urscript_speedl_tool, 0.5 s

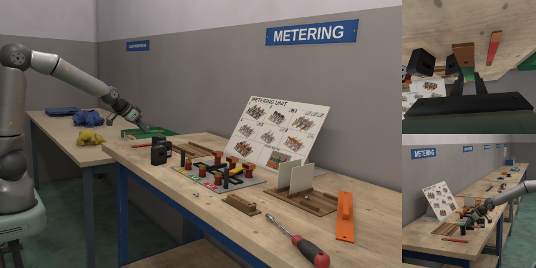R -242 286 1404, 60 70 39, -55 0 84, 24. Base. Camera 385, 1 21 98, 100 -4 0

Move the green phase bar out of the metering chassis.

speedl(in_tool([0.098, 0.036, 0.076, -0.05, 0.01, -0.05]), a=5)
rq_move(252)
set_base([0.000, 0.000, 0.000])
